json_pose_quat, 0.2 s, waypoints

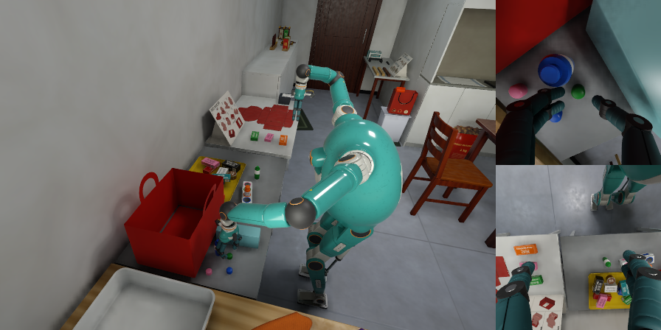R 298 -321 390, 0 0 -100, 0 100 0, 126, tips 0 -75 146, 12 74 147, -12 74 147. L 474 431 47, 0 0 -100, -57 -82 0, 40, tips 0 29 146, 12 -28 147, -12 -28 146. Base. Camera 254 1112 986, 18 -80 -57, -97 -24 3
{"right": {"position": [0.298, -0.321, 0.390], "rotation": [0.001, 0.000, 1.000, -0.002], "gripper": 0.126, "thumb": [0.000, -0.075, 0.146], "index": [0.012, 0.074, 0.147], "middle": [-0.012, 0.074, 0.147]}, "left": {"position": [0.474, 0.431, 0.047], "rotation": [0.000, -0.955, 0.298, -0.002], "gripper": 0.040, "thumb": [0.000, 0.029, 0.146], "index": [0.012, -0.028, 0.147], "middle": [-0.012, -0.028, 0.146]}, "base": [0.000, 0.000, 0.000]}

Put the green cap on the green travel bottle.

{"left": {"position": [0.475, 0.431, 0.035], "rotation": [0.000, -0.955, 0.298, -0.003], "middle": [-0.012, -0.029, 0.146]}}
